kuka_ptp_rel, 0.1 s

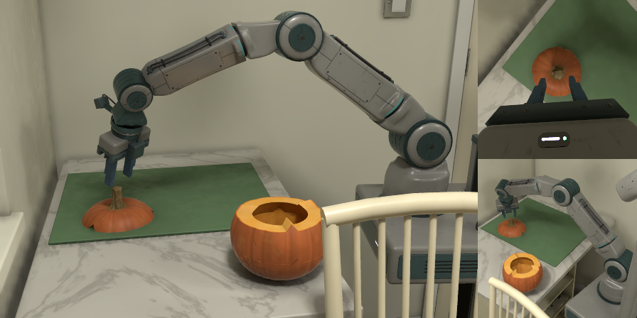R joints -7 46 4 67 -25 58 57, 742 39 118, 24 -28 -93, -59 -80 9, 45. Torso joints 436. Base. Camera 501 1266 588, -2 -94 -33, -100 2 0

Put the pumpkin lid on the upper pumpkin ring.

PTP_REL {A1 0.19, A2 -0.08, A3 0.06, A4 0.67, A5 -0.01, A6 -0.94, A7 -0.01}
